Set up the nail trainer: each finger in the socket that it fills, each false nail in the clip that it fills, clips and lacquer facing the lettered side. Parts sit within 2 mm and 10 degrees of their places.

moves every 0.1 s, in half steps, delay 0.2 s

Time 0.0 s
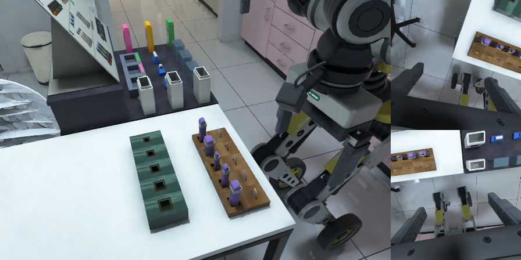C542 R522554423500600500459500591110e539512492 L543578323500600500459500591110e614536317

hold
B501500495
B504500483
B509500467
L496500503 B513499453
R499500502 B515499442
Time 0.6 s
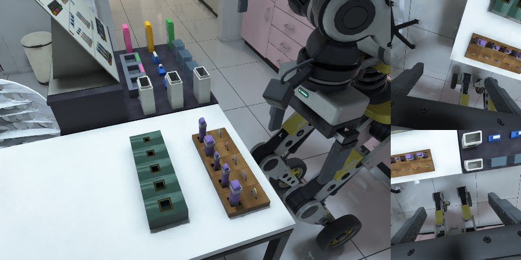C542 R521554426500600500463500593110e540512493 L538578325500600500462500593110e611536316

R498500504 B516499435
B517499433
B517499435
B515499442
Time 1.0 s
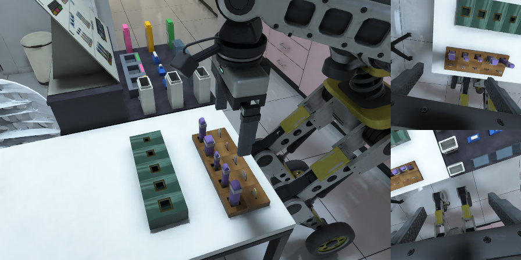C542 R515554440500600500478500597110e544512505 L516578338500600500477500597110e584536318

L500500500 B512500453
B508500467
R502500496 L501500498 B504500484
L502500496
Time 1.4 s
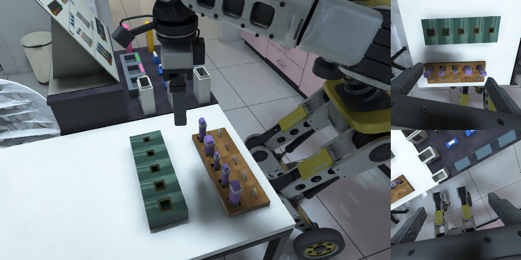C542 R510554459500600500497500600110e551512515 L492578358500600500496500600110e557536325

hold
hold
hold
hold
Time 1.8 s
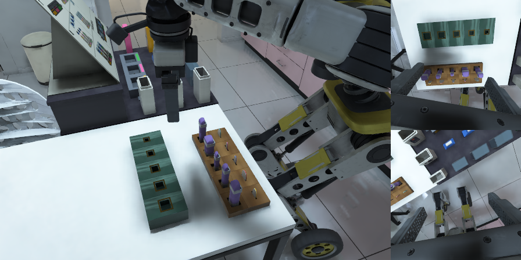C542 R510554460500600500498500600110e552512517 L491578359500600500498500600110e553536326

L503502499
L513518500
L526536503500498500500
L539554503500490500500
L550566504500482500460
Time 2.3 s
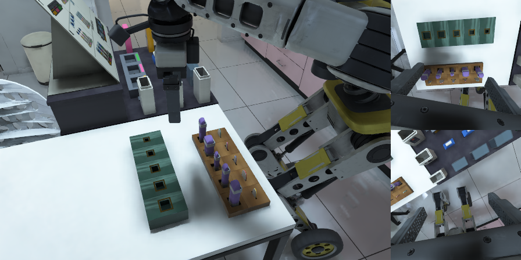C542 R510554460500600500498500600110e552512517 L492579359500600500498500600110e554536325

L552572505500478500460
L552572505500476500460
L550574504501476498500e527524476
L546572504501478498500
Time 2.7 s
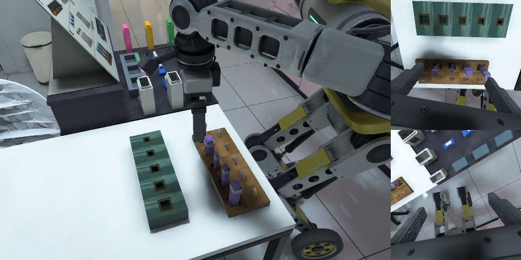C542 R510554460500600500498500600110e552512517 L502593360499600500486500599110e560543318

L535560503500484500460
L523546503500490500460
L511526501500496500460
hold
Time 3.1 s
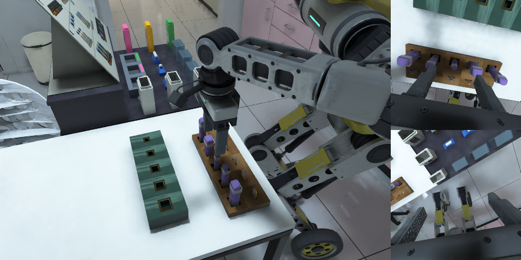C542 R510554460500600500498500600110e552512517 L511609361500600500470500596066e565548313

hold
hold
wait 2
L500526500
L501550498
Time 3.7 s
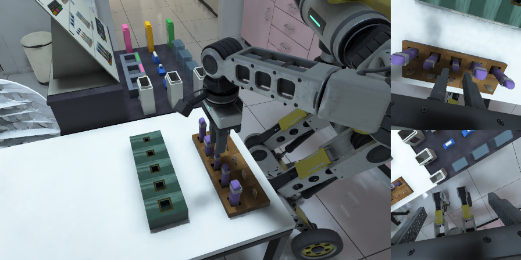C542 R510554460500600500498500600110e552512517 L513612361500600500469500595026e565549313

L503548499
L502534501
L500518500
hold
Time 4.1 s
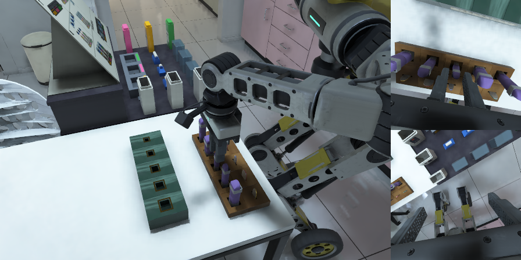C542 R510554460500600500498500600110e552512517 L513620361500600500469500595026e564552312

L500500500
L500500500502498501474
hold
L500500500500500500500
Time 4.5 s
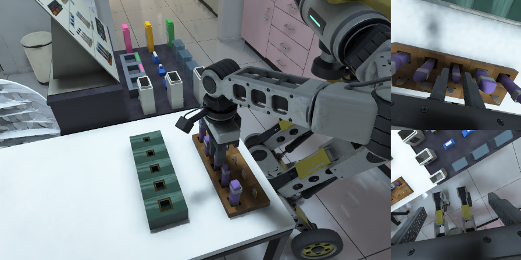C542 R510554460500600500498500600110e552512517 L513622361500600499469500595026e564553312

hold
hold
hold
L500474500e504486502
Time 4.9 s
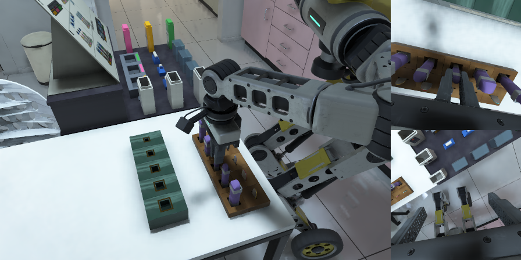C542 R510554460500600500498500600110e552512517 L513622361500600500468500595013e564553312

L494448503e502476505
L464444517
L432456529
L415472536
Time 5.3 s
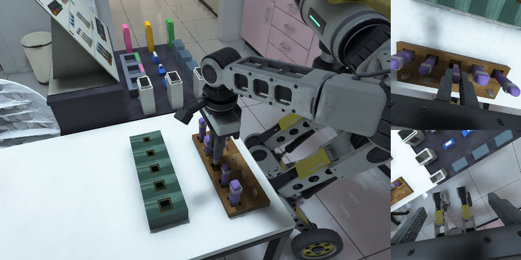C542 R510554460500600500498500600110e552512517 L512616362499600500468500595013e565550313

L411486538
L408494539e431488565
L407498541e432494570
L408504539e436504572
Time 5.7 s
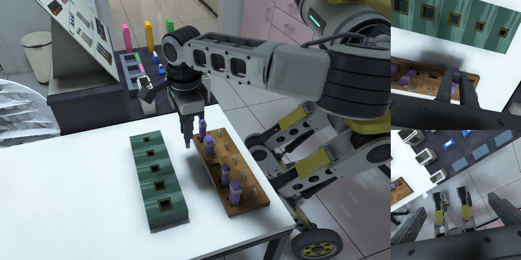C542 R510554460500600500498500600110e552512517 L493609370500600500468500595013e551545324

L410508536
L427516531
L447520522
L472514510
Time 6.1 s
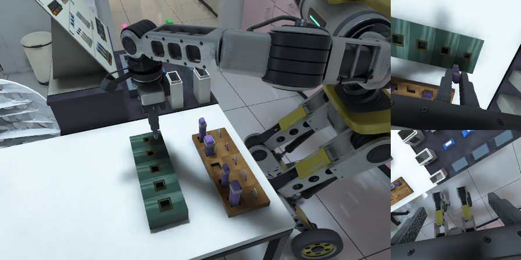C542 R510554460500600500498500600110e552512517 L473610378500600500468500595013e536546340

hold
hold
L500500500
L500502500
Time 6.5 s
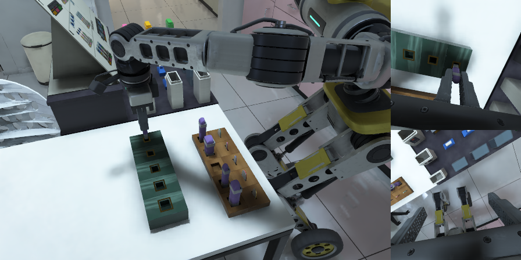C542 R510554460500600500498500600110e552512517 L468613381500600500468500595013e531549347

L500508500
L499516502
L499520502
L502522501
L501522498
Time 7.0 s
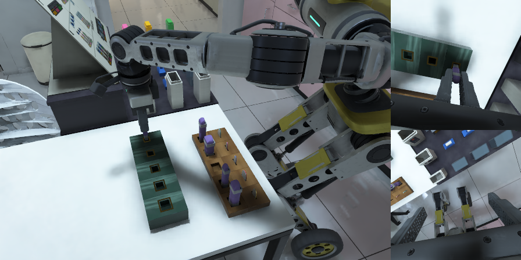C542 R510554460500600500498500600110e552512517 L468614381500600500468500595013e531550347

L500514500
L500506500
hold
hold
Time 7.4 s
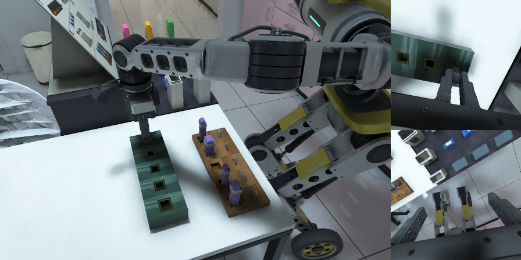C542 R510554460500600500498500600110e552512517 L468618381500600500468500595013e531551347

hold
L500500500500500500510
hold
hold
hold
